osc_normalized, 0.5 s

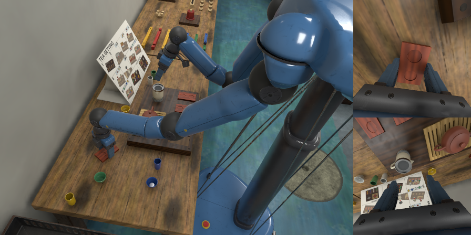R 516 -160 227, 30 5 -95, -1 100 5, 64. L 621 211 17, 0 0 -100, -94 35 0, 56. Base. Camera 162 761 985, 18 -66 -73, -94 -34 8

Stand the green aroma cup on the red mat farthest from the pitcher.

[0.079, -0.136, -0.070, -0.008, 0.011, 0.028, 0.02, -0.018, -0.007, 0.078, 0.000, 0.000, 0.000, -0.01, 0.000, 0.000, 0.000]
